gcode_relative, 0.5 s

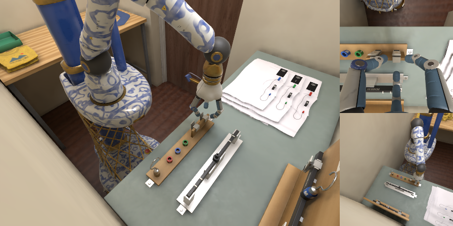R 446 207 88, 1 -1 -100, 40 92 0, 44, tips 0 -30 146, 26 15 147, -26 15 147. Base. Camera 710 -205 613, -50 44 -75, 68 74 -2

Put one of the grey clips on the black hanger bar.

G91 G1 X-0.1 Y1.2 Z-16.4 A0.1 B-0.5 C0.0 S44.4
